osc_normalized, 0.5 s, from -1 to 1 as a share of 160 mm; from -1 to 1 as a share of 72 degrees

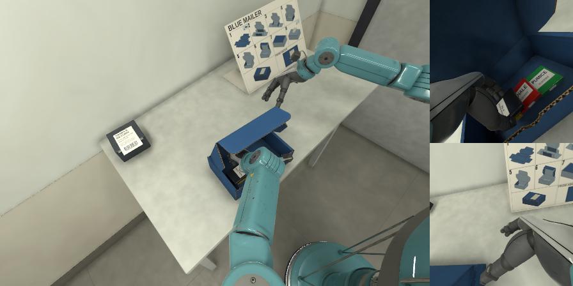R 632 -212 125, 4 72 -70, 76 -48 -44, 95, tips 15 -8 124, 21 101 126, 4 102 125. L 570 37 36, 1 1 -100, -97 23 -1, 49, tips 15 -12 124, 21 -76 125, 4 -77 125. Base. Camera 366 301 675, 45 -36 -82, -73 -68 -10

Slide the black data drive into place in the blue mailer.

[0.000, 0.000, 0.000, 0.000, 0.000, 0.000, -0.98, 0.000, 0.000, 0.000, 0.000, 0.000, 0.000, 0.000, 0.000, 0.000, -0.004, -0.008, -0.020, 0.000, 0.000, 0.000, 0.29, -0.004, 0.075, 0.010, 0.002, -0.052, 0.009, -0.001, -0.019, 0.002, 0.000, 0.000, 0.000]
